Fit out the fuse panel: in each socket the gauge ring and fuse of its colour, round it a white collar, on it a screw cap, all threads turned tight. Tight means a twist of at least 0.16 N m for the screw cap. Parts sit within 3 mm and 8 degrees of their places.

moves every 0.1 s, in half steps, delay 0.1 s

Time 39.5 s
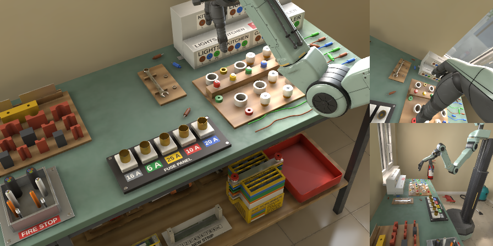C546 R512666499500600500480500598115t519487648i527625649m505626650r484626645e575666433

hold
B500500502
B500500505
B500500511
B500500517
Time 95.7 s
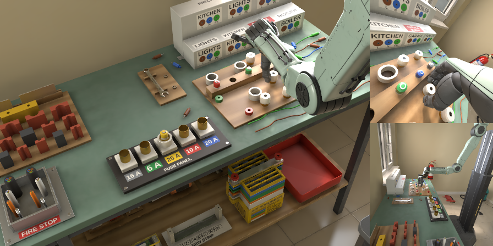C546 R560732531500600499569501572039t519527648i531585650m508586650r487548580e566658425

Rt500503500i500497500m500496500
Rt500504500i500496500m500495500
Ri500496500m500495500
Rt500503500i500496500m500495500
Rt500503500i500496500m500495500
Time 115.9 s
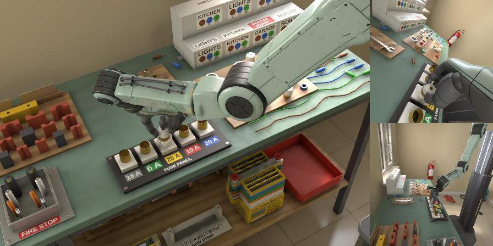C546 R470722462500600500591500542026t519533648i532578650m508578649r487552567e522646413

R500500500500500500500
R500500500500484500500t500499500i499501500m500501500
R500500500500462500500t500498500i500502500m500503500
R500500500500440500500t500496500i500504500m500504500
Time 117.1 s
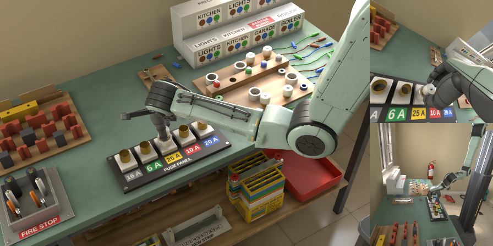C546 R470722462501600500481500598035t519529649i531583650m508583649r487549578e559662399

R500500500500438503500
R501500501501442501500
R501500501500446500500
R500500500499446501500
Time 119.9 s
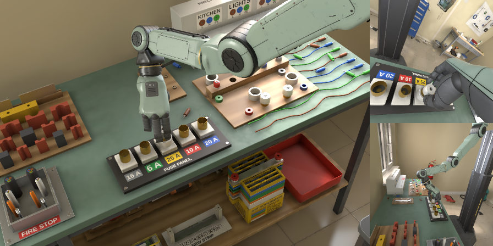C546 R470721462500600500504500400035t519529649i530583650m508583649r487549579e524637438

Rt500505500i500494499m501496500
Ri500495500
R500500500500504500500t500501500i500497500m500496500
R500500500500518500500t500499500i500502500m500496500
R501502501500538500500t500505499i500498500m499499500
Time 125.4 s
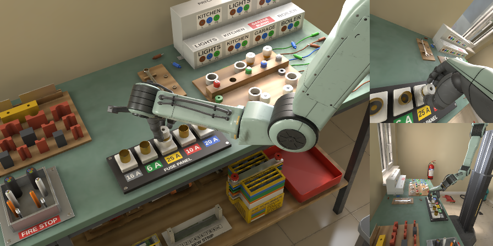C546 R470722462501600500511500599035t519529649i531583650m508583650r487550572e553661401

R501502501500430503500r500499506
R500502500501436501500r500499505
R500502500500442500500
R500500500499444501500
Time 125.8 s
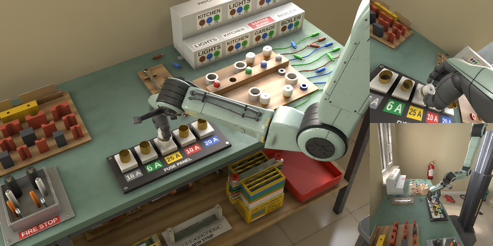C546 R470722462501600501461500592035t519529649i531583650m508583650r487549579e564663398

R501500499499446501500m500501500
R500500500499450501500
R501502501499450501500
R501502501499450501500
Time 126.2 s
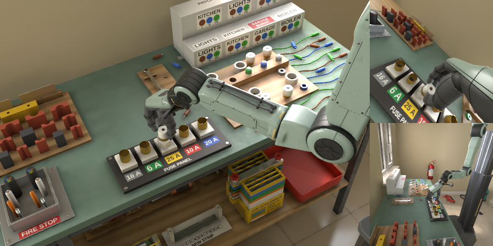C546 R470722462501600500428500569035t519529649i531583650m508584650r487549580e567663398

R500500500500450500500
R500500500500450500500
R500500500499448501500
R501500501499446501500
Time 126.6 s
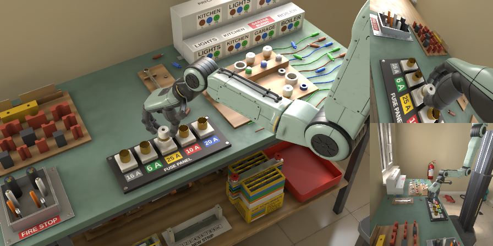C546 R470722462500600500407500537035t519529649i531583650m508584650r487549580e566663401

R501500501500444500500
R500500500500440500500
R499500501500436500500
R500500503500432500500
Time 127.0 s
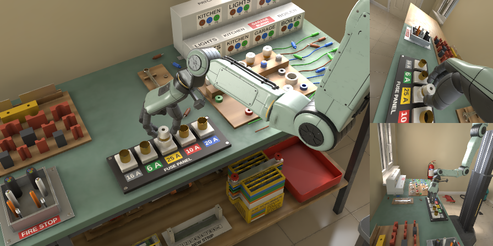C546 R470722462500600500400500493035t519529649i531583650m508584650r487549580e559661409

R500500503499428499500
R500500500499422499500
R500500500500416497500
R500500500500414497500
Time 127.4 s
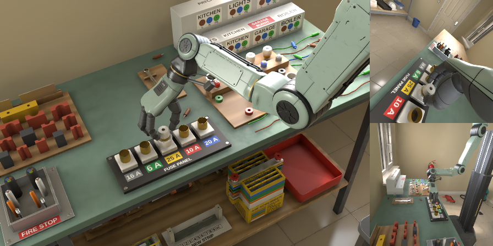C546 R470722462499600500420499440035t519529649i531583650m508584650r487549580e547655423

R499500501499414499500
R499500501500414497500
R500498500500422497500
R500498497500438497500
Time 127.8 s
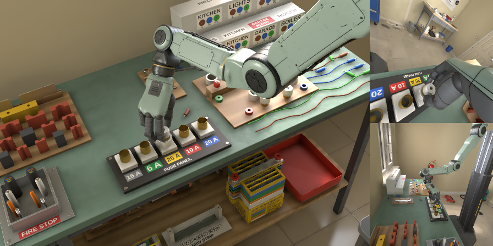C546 R470722462499600500473500404035t519529649i531583650m508584650r487549580e531643435

R501498499500460497500
hold
hold
R500500500500500500500
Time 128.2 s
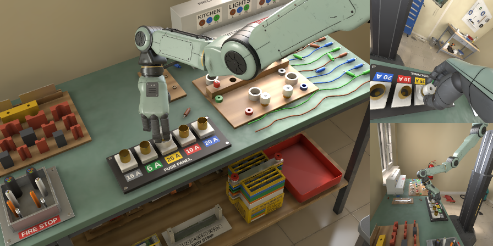C546 R470722462500600500497500400035t519529649i531583650m508584650r487549580e526639438

hold
hold
Rt500504500i500497500m500497500
Rt500505500i500496500m500495500
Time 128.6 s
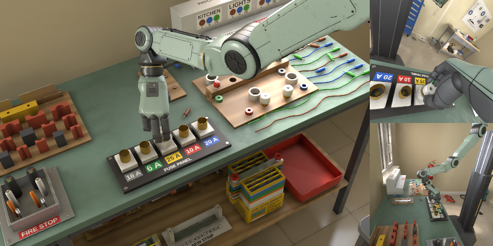C546 R470722462500600500497500400035t519529649i531583650m508584650r487549580e526639438

Rt500505500i500496500
Rt500499500i499495500m500495500
R500500500500514500500t500499500i499495500m500495500
R500500500500532500500t501507498i499498499m500498499
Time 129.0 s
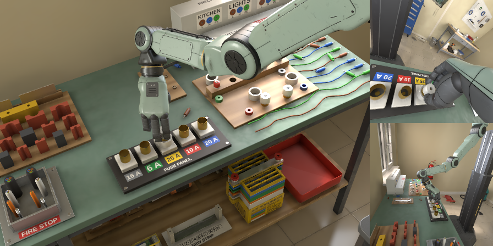C546 R470722462500600500496500400028t519531649i531578650m508578650r487549580e527640437

R501500501500554500500t502520495i499494498m500494497r500500497
R501500501501574501500t503530490i498489496m500489495r500500496
R500500500501584501500t503530490i498486496m499487495
R501500499500584500500i498485495r500500497
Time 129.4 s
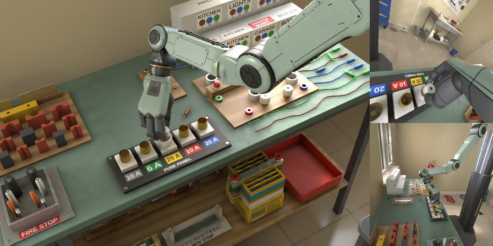C546 R470722462500600500452500412024t519535648i531578650m508578649r487549576e541650429

R500500497500586500500m499486494r500500497
R499500499501584501500r500500497
R500500500501578501500t504529490i498486496m500487495r500501497
R500500500501574501500r500501497
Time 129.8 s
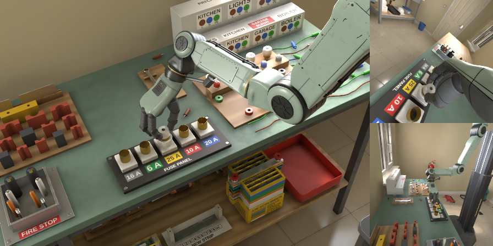C546 R470722462501600500409500459023t518535648i531577649m507577649r487549573e555659414

R499500499501570501500
R499500499501566501500r500501497
R500500500500562500500
R500500500500558500500
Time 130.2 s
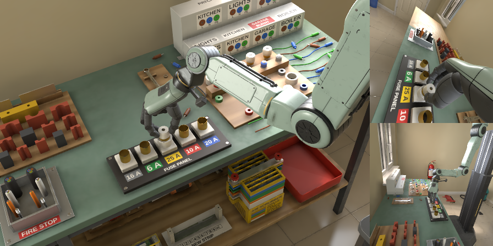C546 R471722462500600500401500511023t518535648i531577650m507577649r487550569e564662403

R499500499503554500500r500501499
R499500499503552500500
R499500501500550500500
R499500501500548500500
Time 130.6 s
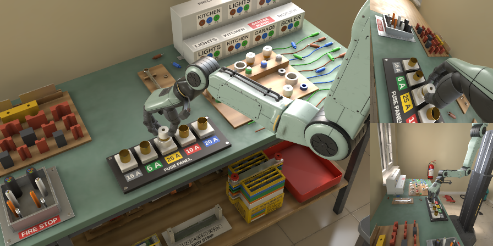C546 R470722462500600500413500550023t518535648i531577650m507577649r487551568e567663398

R500500500500550500500
R499500501500552500500
R499500501501552499500
R500500500501554499500
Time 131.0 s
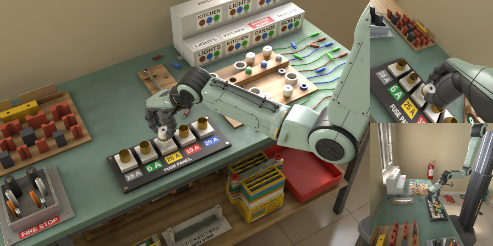C546 R470722462500600500438500579023t518534648i531577650m507577649r487551568e567663397

R499500501500556500500
R499500501499558499500
R499500501499564499500
R499500501499568499500
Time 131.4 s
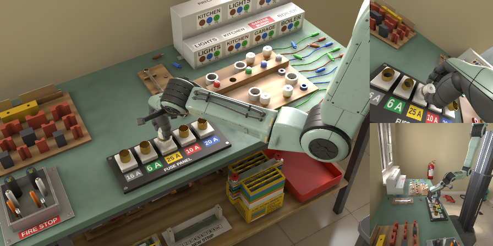C546 R470723462500600500477500597023t518535648i531577650m507577649r487551568e559662399

R500500500499574499500
R500500500500580497500t507529490
R501500501500582497500
R501500501499584499500
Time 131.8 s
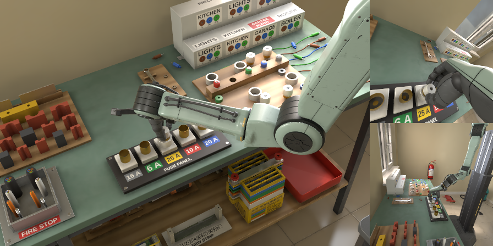C546 R470723462499600501534500594023t514535648i532576650m508578650r487551568e543658404

R503500500499586499500t511529490m499485494
R504500498499576499500t515529491
R503498500499558499500t518528491
R500498500497536500500t520528491
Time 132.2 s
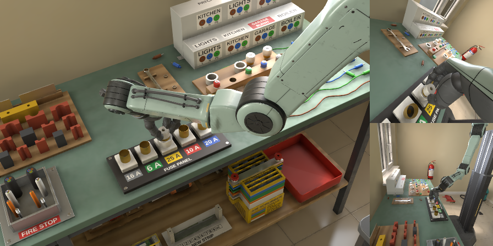C546 R470723462500600501580500561021t508537647i532575649m507578650r487551568e527650410

R500498500t522528491i496487496
hold
Rt524529490i496487495
hold
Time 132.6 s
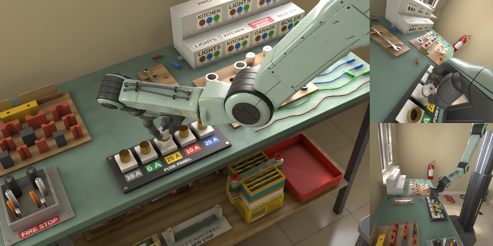C546 R470723462500600500585500553021t509537647i533576649m507577649r487551568e525648411

Rt525529490i495486495m500486494
hold
hold
hold
hold
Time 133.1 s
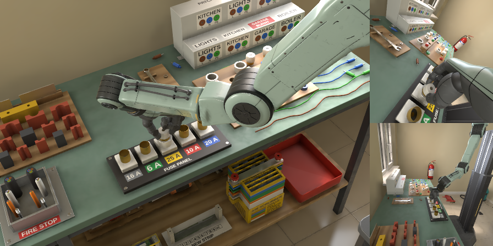C546 R470723462499600500585500553023t514535648i532576650m507578650r487551568e525648411

R503498500
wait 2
Rt513518495i497491497m500491496
Rt502503500i499498500m500498500
Rt500499500i500501500m500501500
R503496500
R500492500t501500500i500501500m500501500
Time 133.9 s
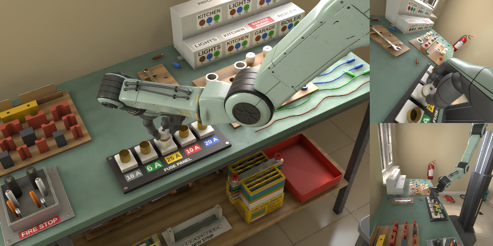C546 R470722462500600500585500552027t513532648i532578650m507579650r487551568e525649411

R501484501500500500500m500501500
R507462507500490500500t501498500i500504500m500504500
R517444514500480500500t504495500i499505500m500505500r500498505
R536438526500474500500t504496500i499503500m501503500r500499506
